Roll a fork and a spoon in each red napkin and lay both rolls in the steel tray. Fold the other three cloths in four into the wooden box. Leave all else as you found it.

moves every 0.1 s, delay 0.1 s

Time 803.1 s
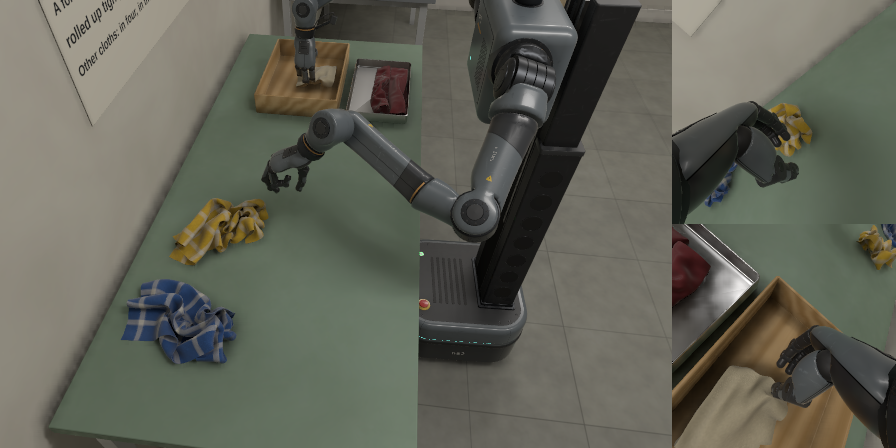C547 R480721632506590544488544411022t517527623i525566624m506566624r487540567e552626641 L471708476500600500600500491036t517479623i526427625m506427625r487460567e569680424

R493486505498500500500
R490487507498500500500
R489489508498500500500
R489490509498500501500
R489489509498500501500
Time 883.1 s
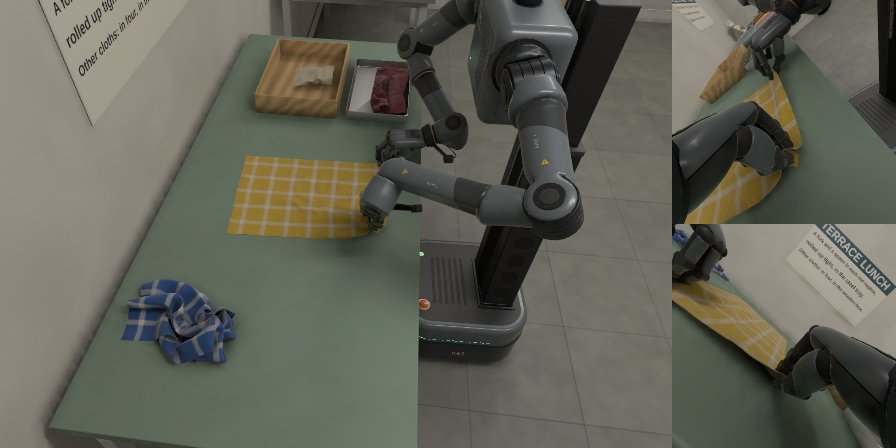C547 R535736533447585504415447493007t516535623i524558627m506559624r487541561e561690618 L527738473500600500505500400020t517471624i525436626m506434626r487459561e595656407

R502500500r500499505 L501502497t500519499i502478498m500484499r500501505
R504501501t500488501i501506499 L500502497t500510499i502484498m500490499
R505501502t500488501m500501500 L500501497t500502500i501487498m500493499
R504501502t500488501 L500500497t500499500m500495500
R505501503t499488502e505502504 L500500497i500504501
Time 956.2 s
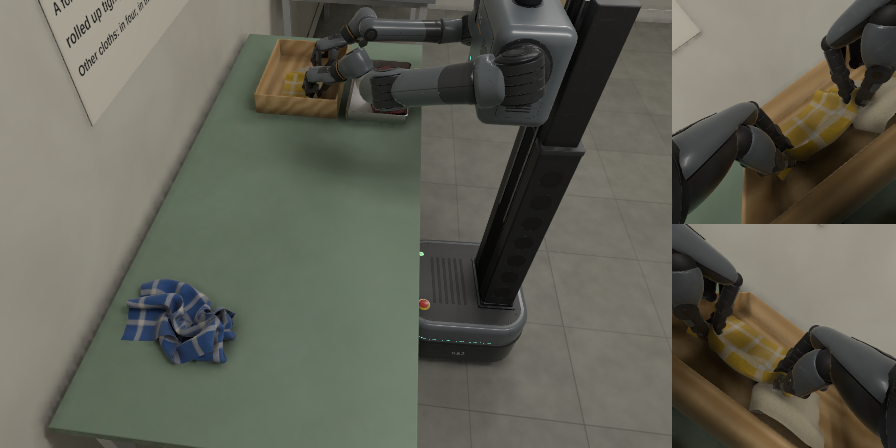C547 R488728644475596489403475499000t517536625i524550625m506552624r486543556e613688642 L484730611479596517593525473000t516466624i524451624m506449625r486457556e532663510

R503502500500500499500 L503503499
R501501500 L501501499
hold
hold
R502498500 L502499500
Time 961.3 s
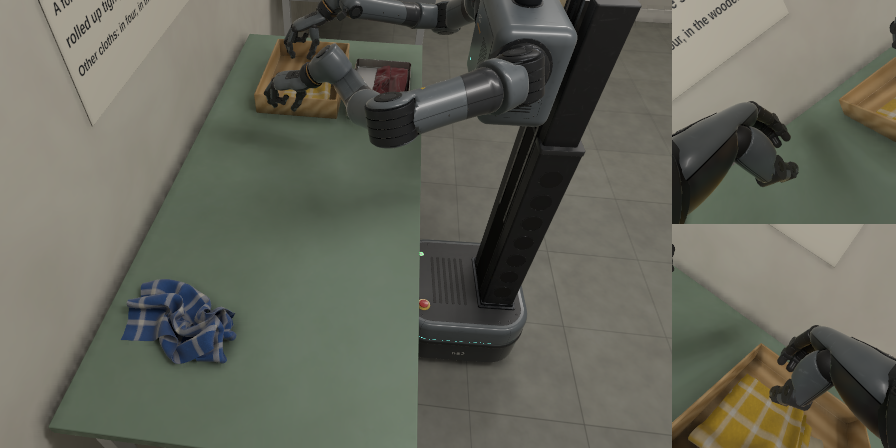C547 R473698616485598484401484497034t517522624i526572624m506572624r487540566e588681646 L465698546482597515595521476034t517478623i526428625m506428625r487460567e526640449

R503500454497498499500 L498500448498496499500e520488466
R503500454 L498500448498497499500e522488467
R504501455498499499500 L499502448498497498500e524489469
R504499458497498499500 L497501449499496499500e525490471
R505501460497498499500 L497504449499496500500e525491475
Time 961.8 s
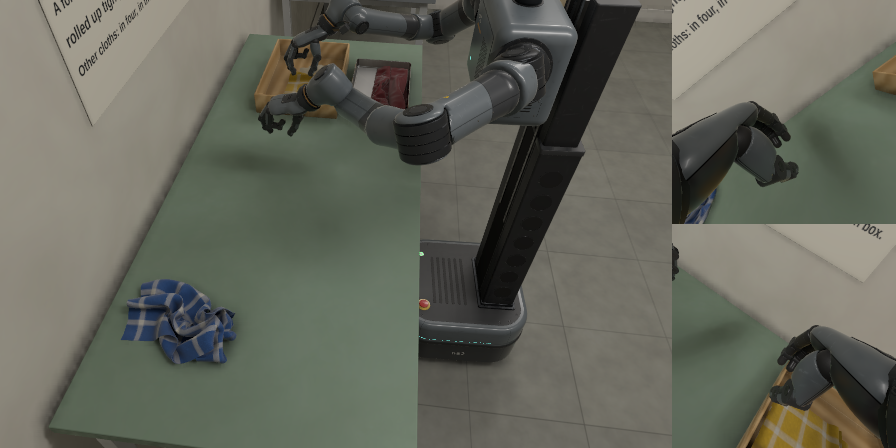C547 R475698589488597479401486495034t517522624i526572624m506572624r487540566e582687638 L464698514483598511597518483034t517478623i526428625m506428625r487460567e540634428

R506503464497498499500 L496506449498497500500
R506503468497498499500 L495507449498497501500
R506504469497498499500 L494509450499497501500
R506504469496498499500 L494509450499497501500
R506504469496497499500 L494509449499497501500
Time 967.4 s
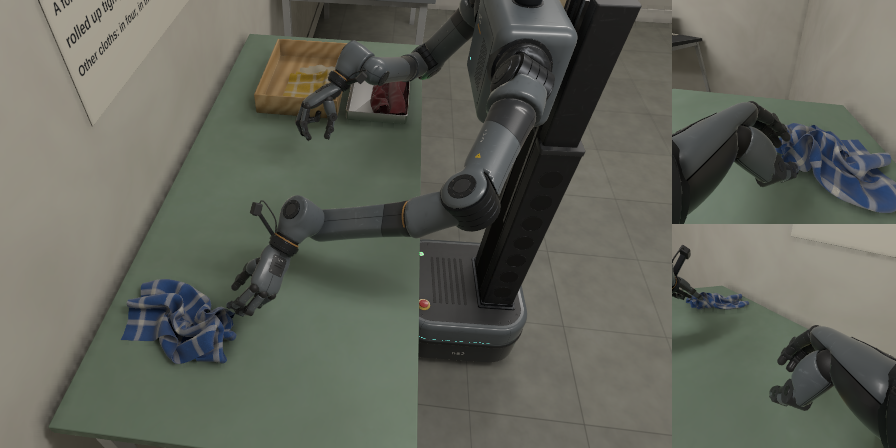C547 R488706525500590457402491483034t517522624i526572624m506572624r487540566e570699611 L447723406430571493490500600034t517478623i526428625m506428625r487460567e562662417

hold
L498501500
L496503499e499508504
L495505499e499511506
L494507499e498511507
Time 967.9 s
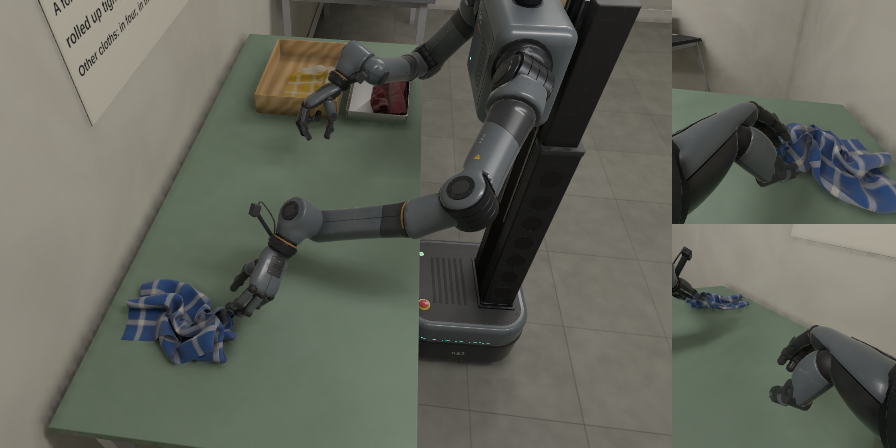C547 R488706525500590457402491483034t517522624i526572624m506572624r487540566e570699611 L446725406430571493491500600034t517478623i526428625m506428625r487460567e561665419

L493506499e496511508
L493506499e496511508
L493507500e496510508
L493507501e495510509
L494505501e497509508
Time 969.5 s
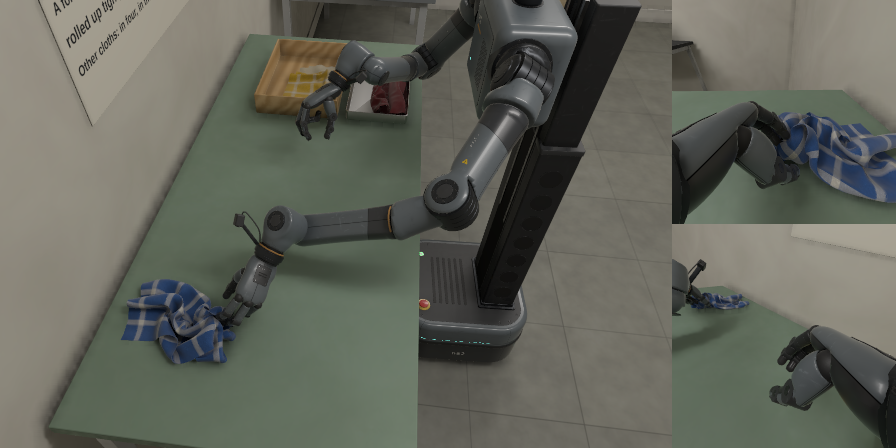C547 R488706525500590457402491483034t517522624i526572624m506572624r487540566e570699611 L441733405441581498497500600041t517482623i526424625m506424625r487460567e555671426

L498505500500503491500
L499504499500502494500
L499501499500501497500
L500500500
hold
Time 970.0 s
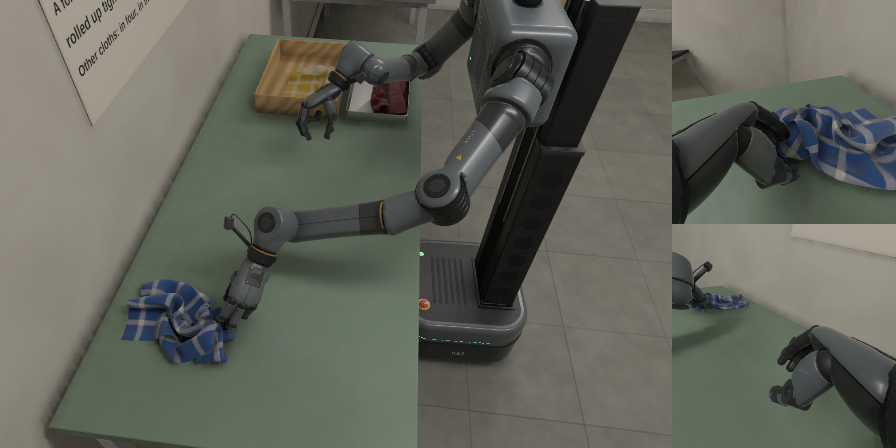C547 R488706525500590457402491483034t517522624i526572624m506572624r487540566e570699611 L440734405450586500500500600041t517482623i526424625m506424625r487460567e552670428

hold
L500500499t500496500i500503500m500503500
L500500498t500494500i500505500m500505500
L500500497m500505500
L500500497t500496500i500505500m500505500
L500500497t500496500i500505500m500505500
L500500497i500505500m500505500
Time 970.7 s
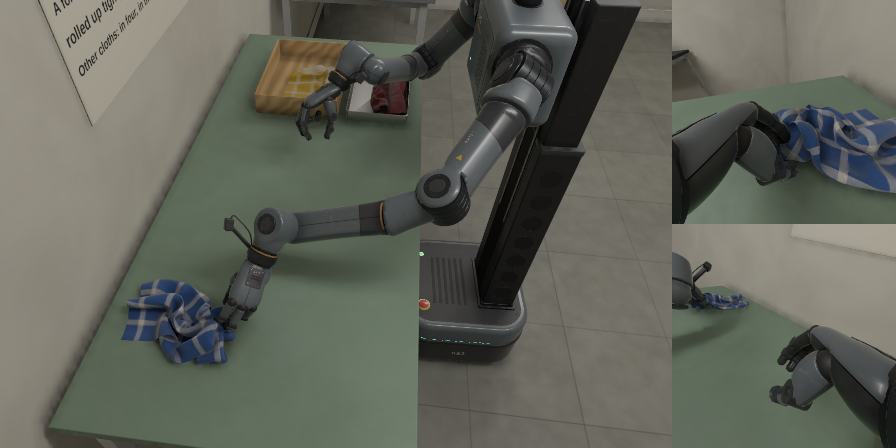C547 R488706525500590457402491482034t517522624i526572624m506572624r487540566e570699611 L440735404450586500500500600029t517476623i526430625m506431625r487460567e552670428

L500500497t500496500i500505500m500505500
L500500497t500496500i500505500m500505500
L500499497t500496500i500505500m500505500
L500499497t500496500i500505500m500505500
L500500497t500496500i500505500m500505500
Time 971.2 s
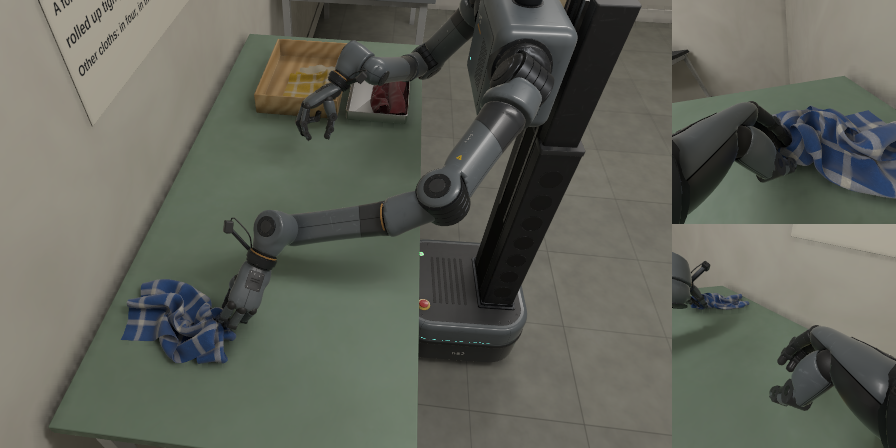C547 R488706525500590457402491483034t517522624i526572624m506572624r487540566e570699611 L440734403450586500500500600015t517470624i525438625m506439625r487460567e552670428

L500500497t500496500i500505500m500505500
L500500498t500495500i499505500m500505500
L500500498t500495500i499506500m500505500
L500500497t500495500i499506500m500505500
Lt500495500i499506499m500505500
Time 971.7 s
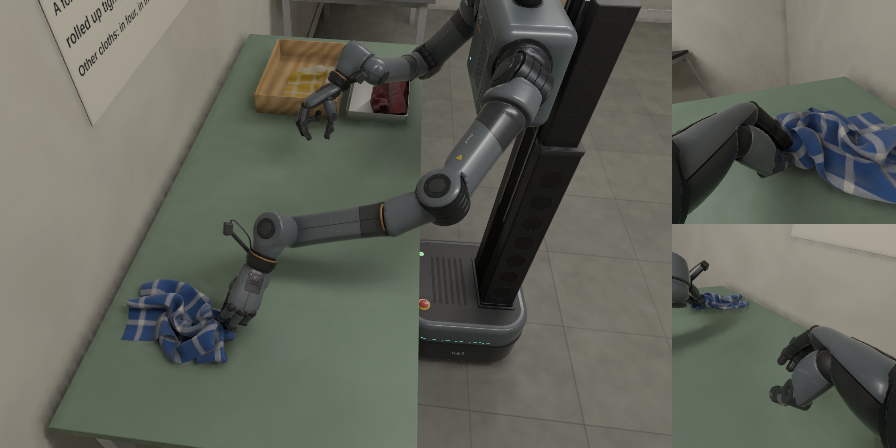C547 R488706525500590457402491483034t517522624i526572624m506572624r487540566e570699611 L440735401450586500500500600003t517465624i524445625m506446625r487460567e552670428

Lt500494500i499506499m500506500
Lt500492499
Lt501490497i499506498m500505497r500500499
Lt502482494i499510496m500509495r500500497
Lt503477492i499512495m500511494
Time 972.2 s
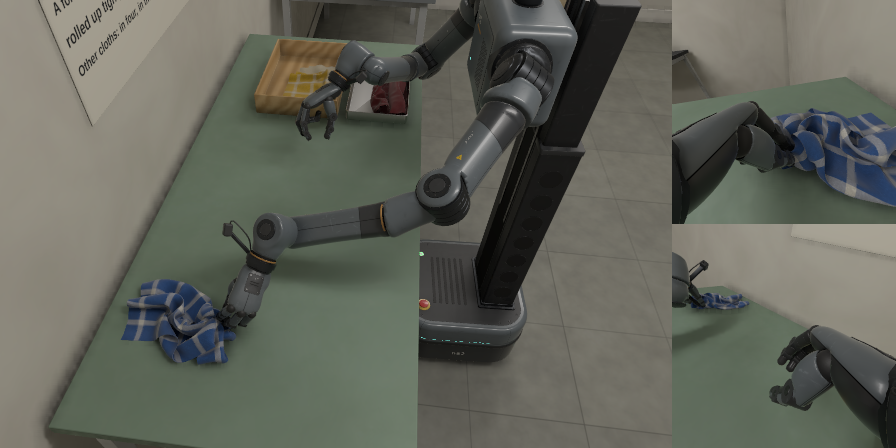C547 R488706525500590457402491483034t517522624i526572624m506572624r487540566e570699611 L440735401450586500500500600000t516464625i524449625m506450626r487460566e552670428

Lr500500497
Lr500500497
L501498500t503475491i499511495m500511494r500500497
L503495502r500500497
L504491504i499512495r500500497
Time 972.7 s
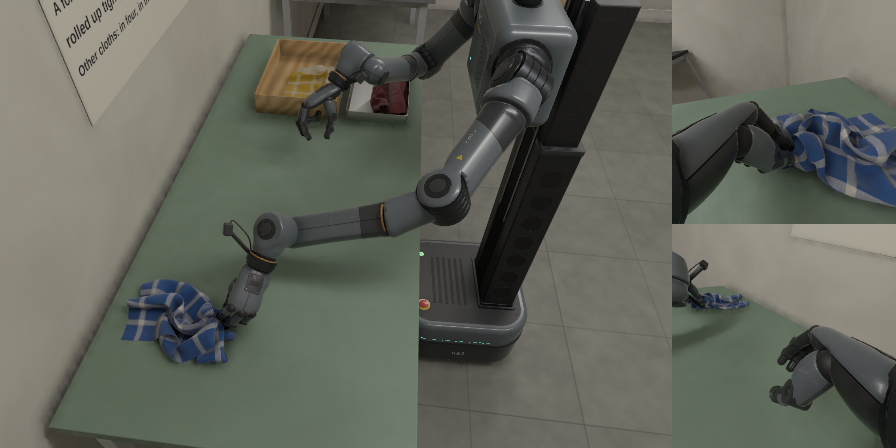C547 R488706525500590457402491483034t517522624i526572624m506572624r487540566e570699611 L441734401450586500500500600000t516464625i524450625m506451626r487460561e552670428

L505487506
L506486507r500499498
L507486506500500499500r500499498e506491491
L507486507500502499500e507489490
L507486507500505499500r500499499
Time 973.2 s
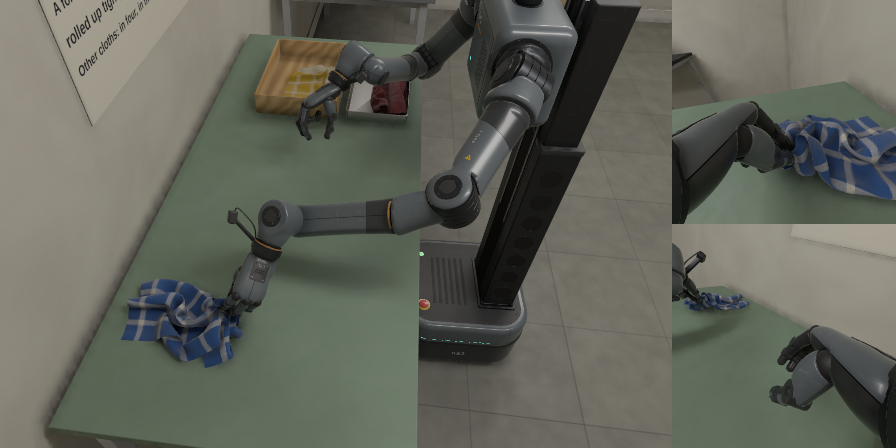C547 R488706525500590457402491482034t517522624i526572624m506572624r487540566e570699611 L444726404450587500501500600000t516463625i524449625m506451626r487459557e557666422

L508487507500506498500
L508487507500506498500r500499499
L508487507500507499500
L508487507500507499500
L507488506500506499500
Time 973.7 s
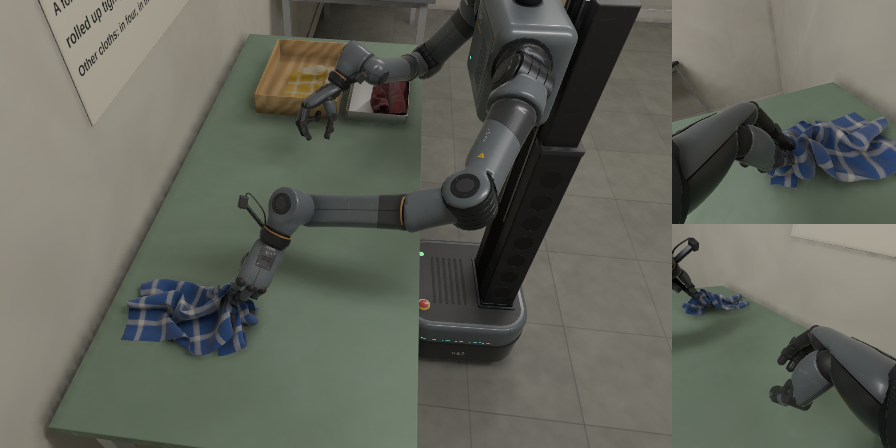C547 R488706525500590457402491482034t517522624i526572624m506572624r487540566e570699611 L448720408452588505512501599000t516463625i524449625m506451626r486457556e561661417

L505491505500504499500
L503495503500502499500
hold
hold
hold
hold
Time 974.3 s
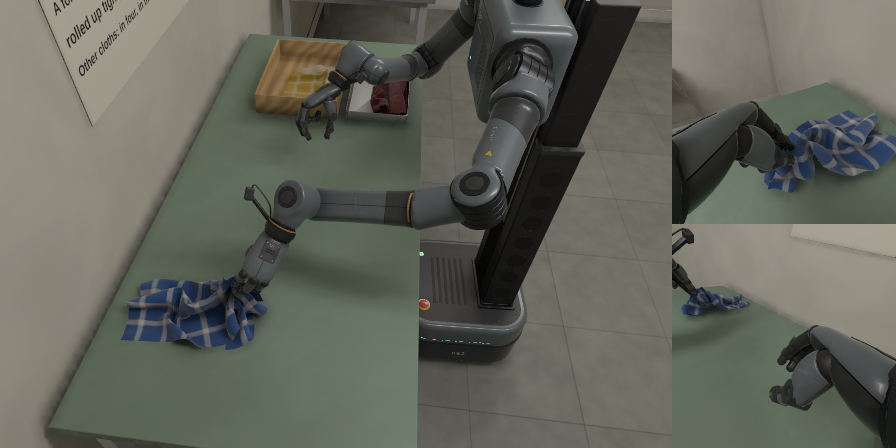C547 R488706525500590457402491482034t517522624i526572624m506572624r487540566e570699611 L450717410454588507517500599000t516463625i524449625m506451626r486457556e564658415

hold
L502496506500503500500
L504492512499506499500
L507487518498509498500
L509483523498511497500
L510482526498512497500e506483493
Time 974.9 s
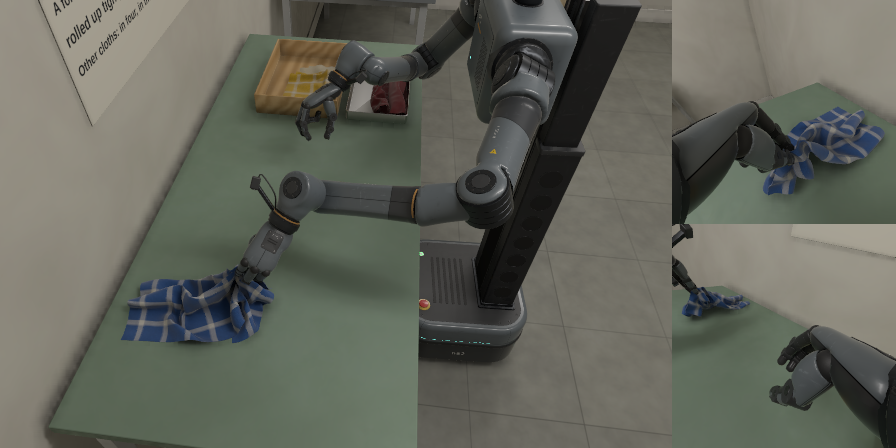C547 R488706525500590457402491482034t517522624i526572624m506572624r487540566e570699611 L452713416457589510527502596000t516463625i524449625m506451626r486457556e566656413

L509482527497513498500e505483494
L508482526497513498500e505484495
L509482526498512497500e504484496
L509482526498512497500
L509482526498513497500
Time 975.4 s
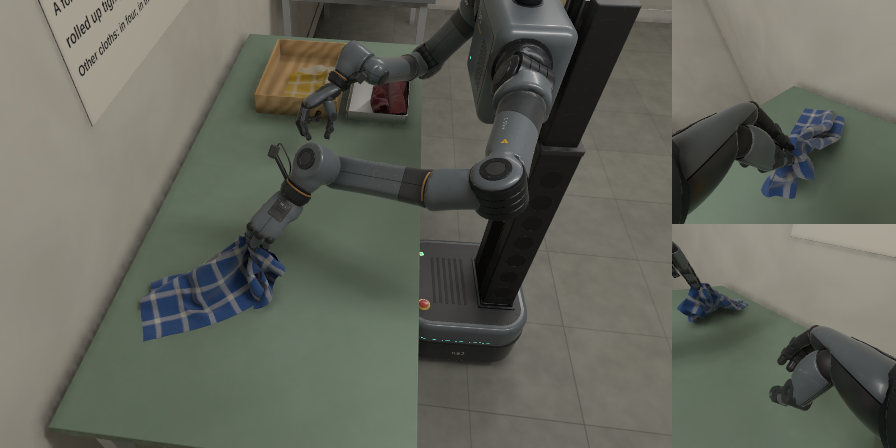C547 R488706525500590457402491482034t517522624i526572624m506572624r487540566e570699611 L458702432464592515550505586000t516463625i524449625m506451626r486457556e570645410

L509482526498513497500
L509482526497512497500
L509482526497511498500
L509482526497511499500
L510481526497511500500
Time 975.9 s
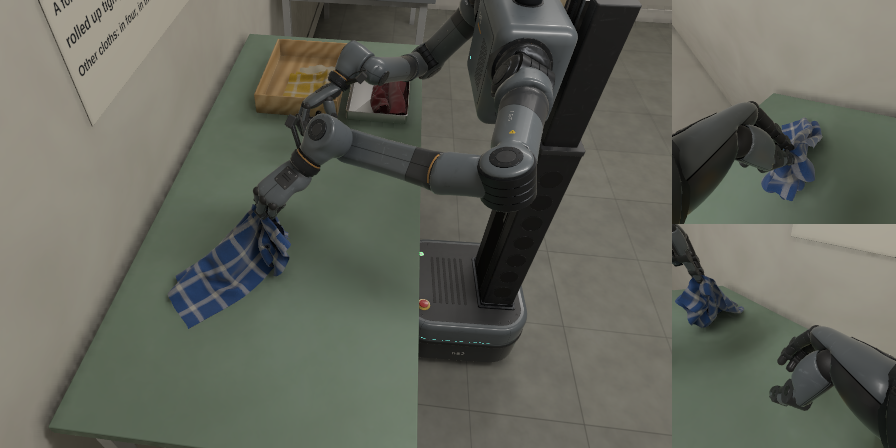C547 R488706525500590457402491482034t517522624i526572624m506572624r487540566e570699611 L463693446472594517568507573000t516463625i524449625m506451626r486457556e572639409

L510481526497511500500
L510481525497511499500
L510482525497511499500
L510481525496510499500
L510481526496510500500
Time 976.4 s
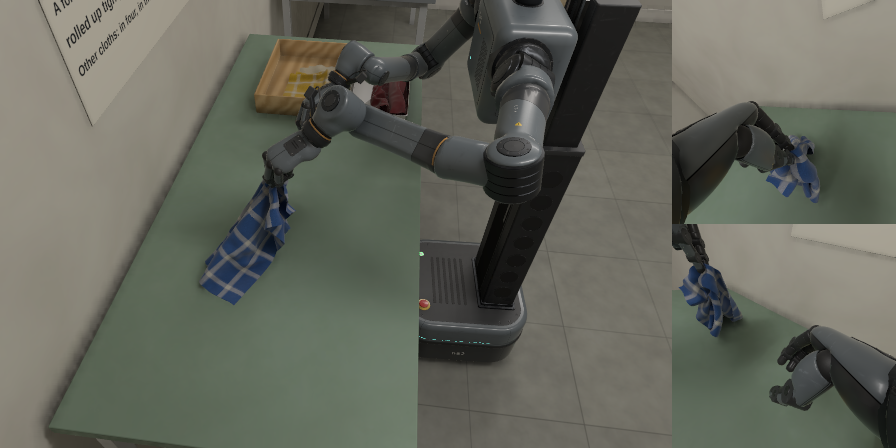C547 R488706525500590457402491482034t517522624i526572624m506572624r487540566e570699611 L468682460476596516581511557000t516463625i524449625m506451626r486457556e572635409

L510481526497511500500e498493501
L510481525497511499500e496491503
L510482525497510499500
L510482526497510499500
L509480526497511500500
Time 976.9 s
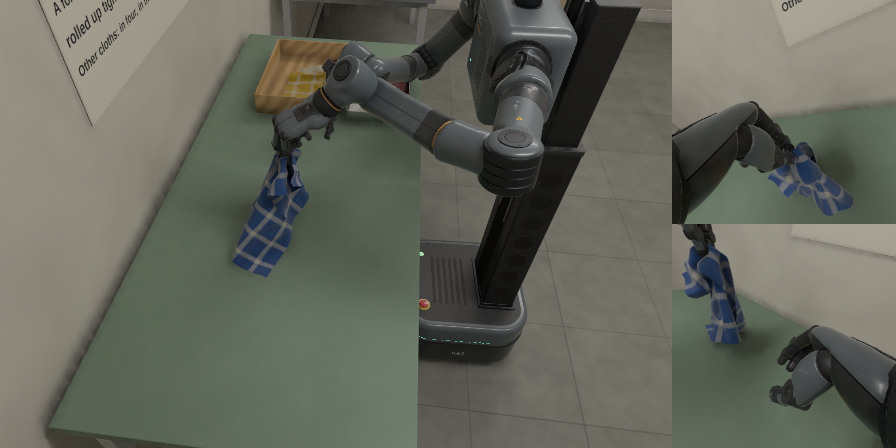C547 R488706525500590457402491483034t517522624i526572624m506572624r487540566e570700611 L473672474480597515591513539000t516463625i524449625m506451626r486457556e570632410

L509482525497511500500
L508486520497508499500
L506490514498506499500
L503494508
hold
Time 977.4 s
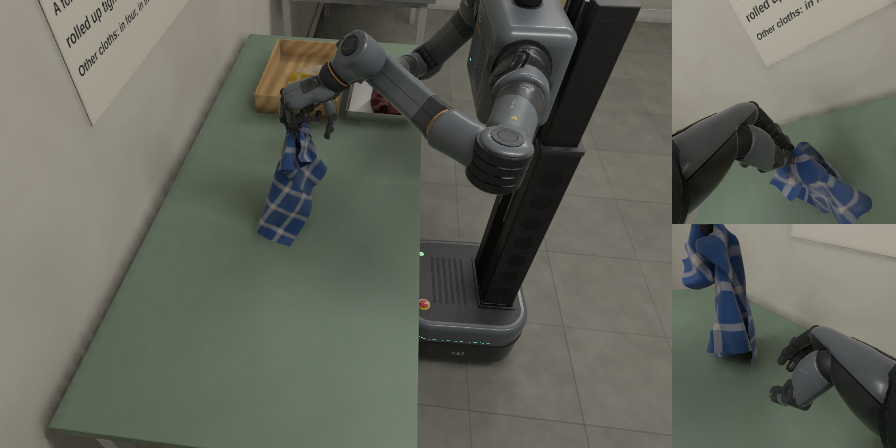C547 R488706525500590457402491483034t517522624i526572624m506572624r487540566e570700611 L477666483483598513596514526000t516463625i524449625m506451626r486457556e566632411

hold
hold
L500499500
L501495501499502501500
L502490502499503501500
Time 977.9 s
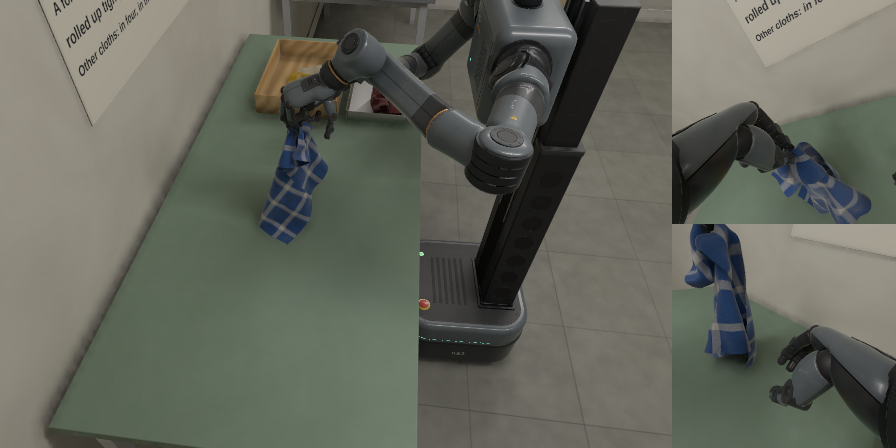C547 R488706525500590457402491483034t517522624i526572624m506572624r487540566e570700611 L477665483482598513596514525000t516463625i524449625m506451626r486457556e566632411

L504485504499505501500
L505481505498507501500
L504479506498507501500
L504479506498507501500
L504479505498507502500
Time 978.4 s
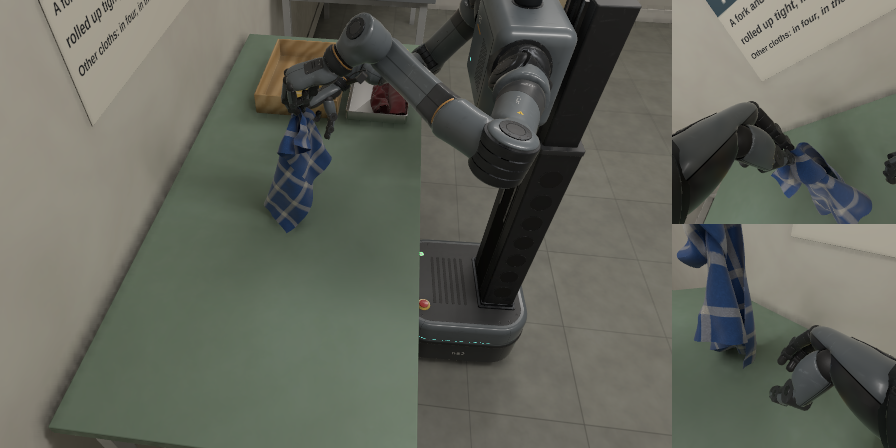C547 R488706525500590457402491482034t517522624i526572624m506572624r487540566e570700611 L479656485482598512598517514000t517463625i524449625m506451626r486457556e567629411

L505479505498507502500
L505478506498507501500e502489500
L505479506498508501500e501491501
L505479506498508501500e501493501
L505480505498507501500
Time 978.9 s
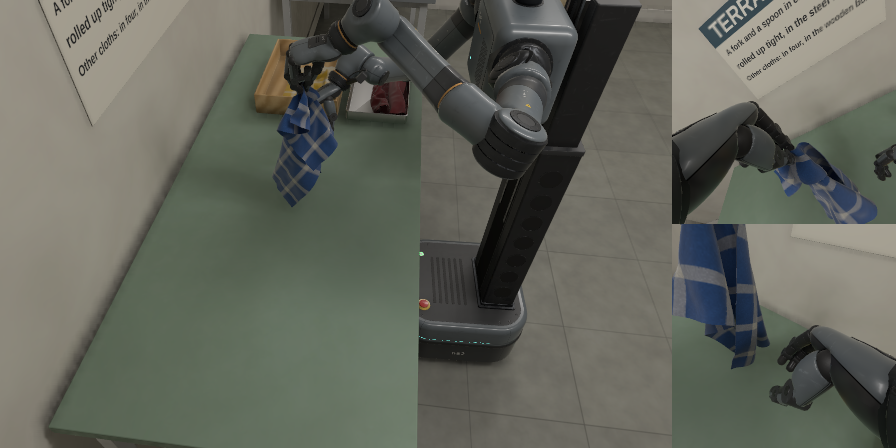C547 R488706525500590457402491482034t517522624i526572624m506572624r487540566e570699611 L482644489481598511598520498000t517463625i524449625m506451626r486457556e569624411

L503482504499505501500
L502488503499504501500
L502494502
L501498500
hold
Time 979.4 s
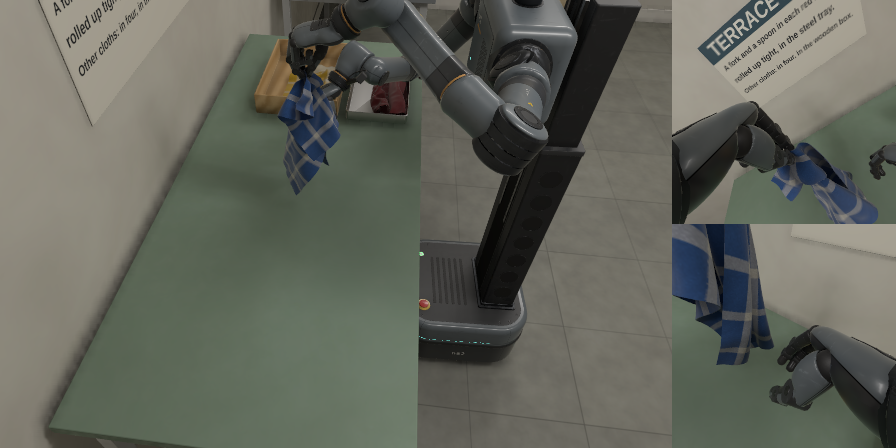C547 R488706525500590457402491483034t517522624i526572624m506572624r487540566e570699611 L483638490480597510597521492000t517463625i524449625m506451626r486457556e568622412

hold
hold
hold
hold
hold
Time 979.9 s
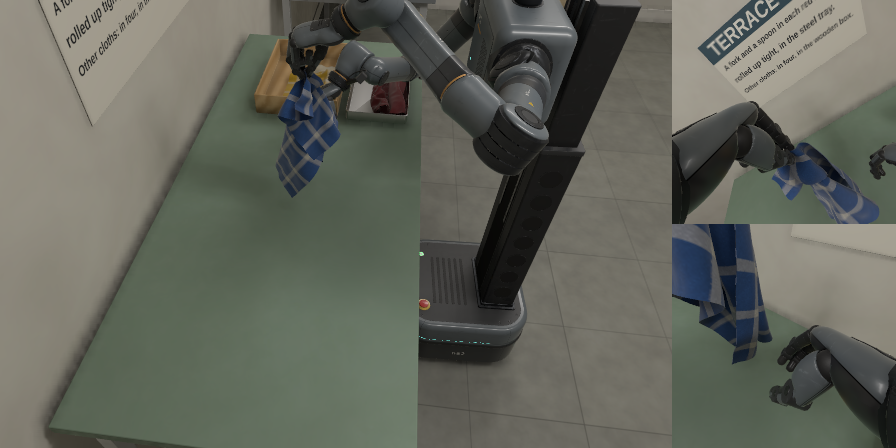C547 R488706525500590457402491482034t517522624i526572624m506572624r487540566e570699611 L483638490480597510597521492000t517463625i524449625m506451626r486457556e568622411

hold
hold
hold
hold
hold
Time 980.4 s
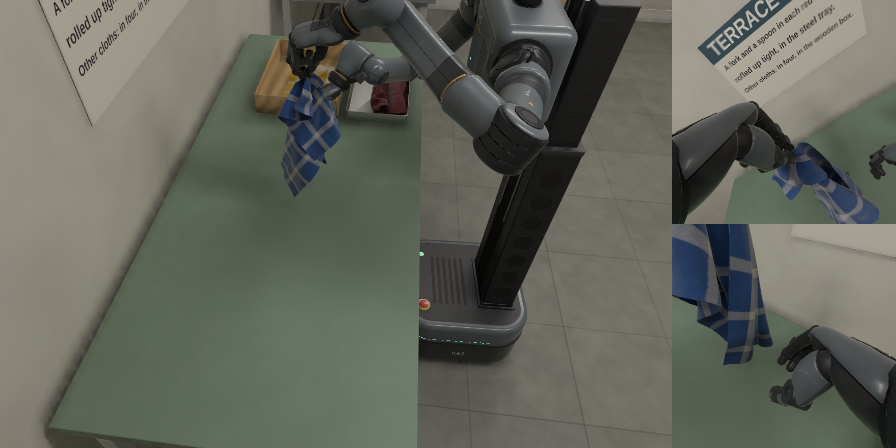C547 R488706525500590457402491482034t517522624i526572624m506572624r487540566e570699611 L483638490480597510597521492000t517463625i524449625m506451626r486457556e568622411

hold
hold
hold
hold
hold
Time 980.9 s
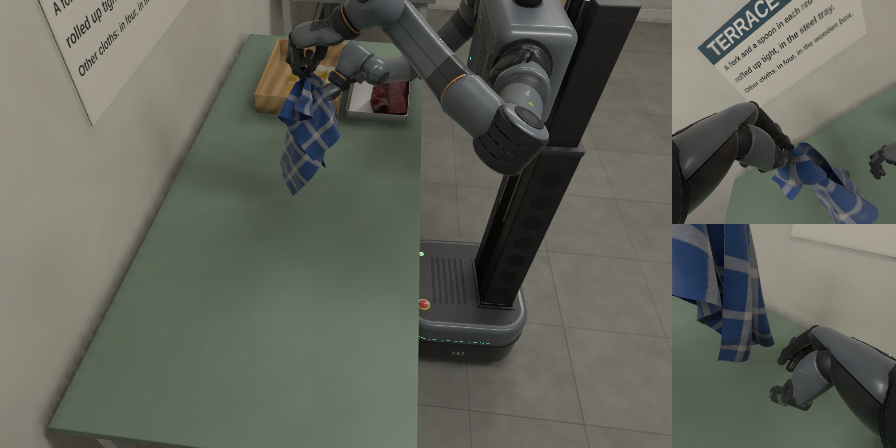C547 R488706525500590457402491483034t517522624i526572624m506572624r487540566e570699611 L483638490480597510597521492000t517463625i524449625m506451626r486457556e568622411

hold
hold
hold
hold
hold
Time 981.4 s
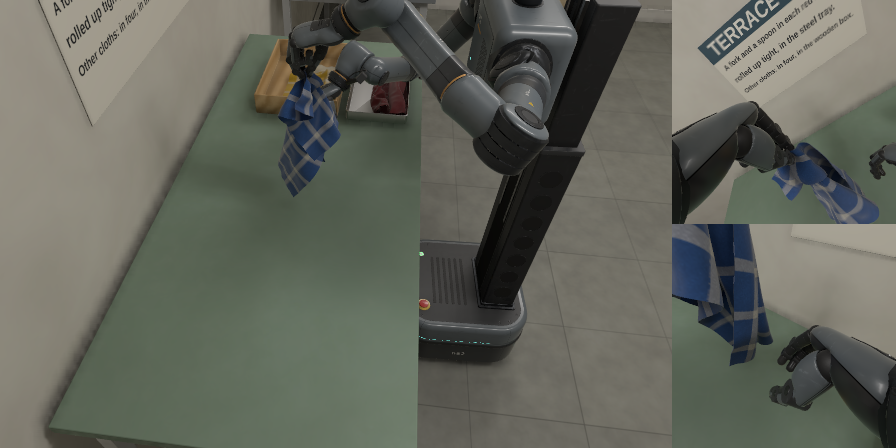C547 R488706525500590457402491483034t517522624i526572624m506572624r487540566e570699611 L483638490480597510597521492000t517463625i524449625m506451626r486457556e568622411

hold
hold
hold
hold
hold
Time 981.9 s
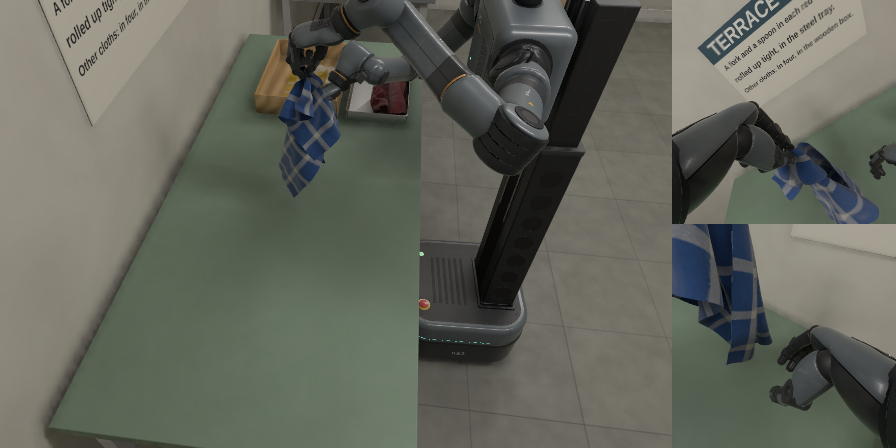C547 R488706525500590457402491483034t517522624i526572624m506572624r487540566e570699611 L483638490480597510597521492000t517463625i524449625m506451626r486457556e568622411

hold
hold
hold
hold
hold
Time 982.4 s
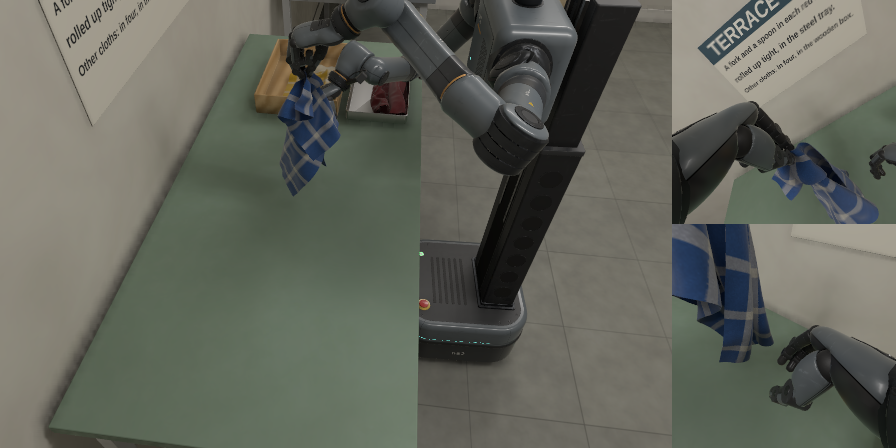C547 R488706525500590457402491482034t517522624i526572624m506572624r487540566e570699611 L483638490480597510597521492000t517463625i524449625m506451626r486457556e568622411

hold
hold
hold
hold
hold
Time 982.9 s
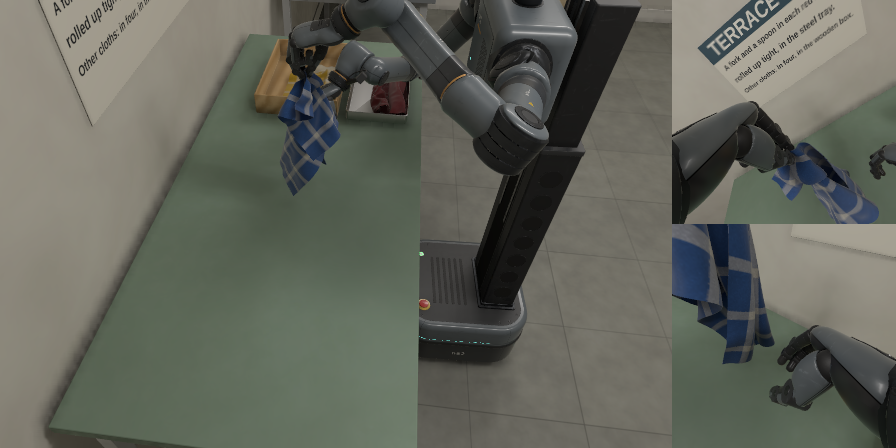C547 R488706525500590457402491483034t517522624i526572624m506572624r487540566e570699611 L483638490480597510597521492000t517463625i524449625m506451626r486457556e568622411

hold
hold
hold
hold
hold
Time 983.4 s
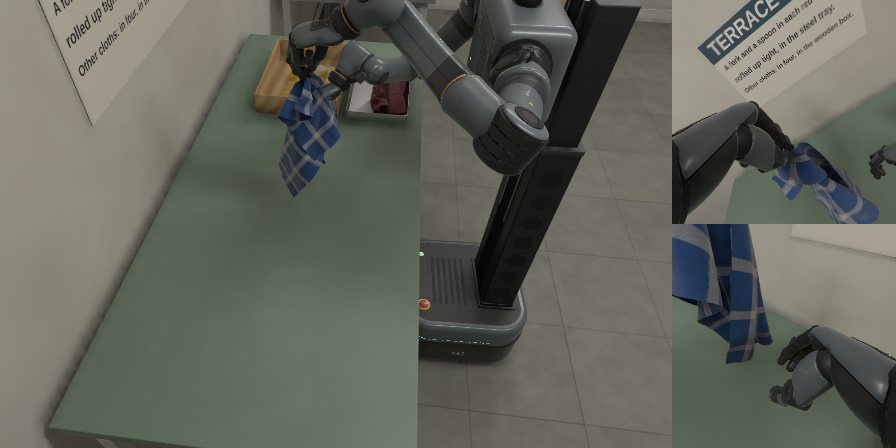C547 R488706525500590457402491482034t517522624i526572624m506572624r487540566e570699611 L483638490480597510597521492000t517463625i524449625m506451626r486457556e568622411

hold
hold
R502500499503498501500
R504500497506496503500
R505499496510494504500
R507500495514493505500
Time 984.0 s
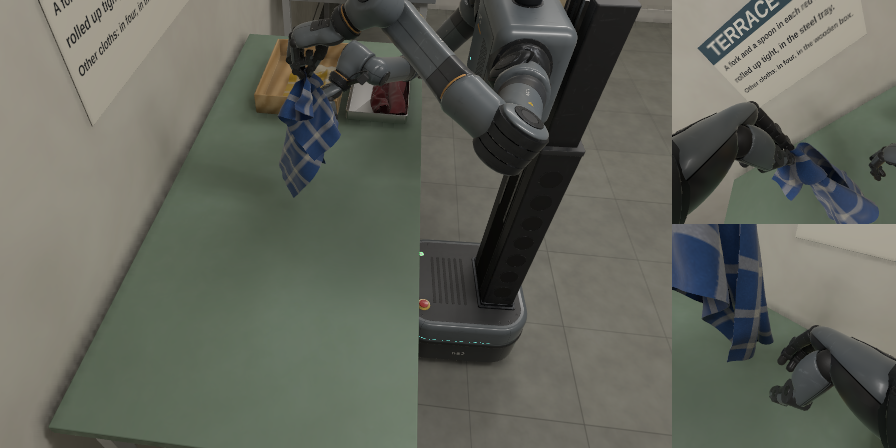C547 R489706525499593463403490478034t517522624i526572624m506572624r487540566e568698611 L483638490480597510597521492000t517463625i524449625m506451626r486457556e568622411

R508500494515493506500
R509500494515492506500
R509500494515492506500
R508500494514492506500
R508501494514492505500
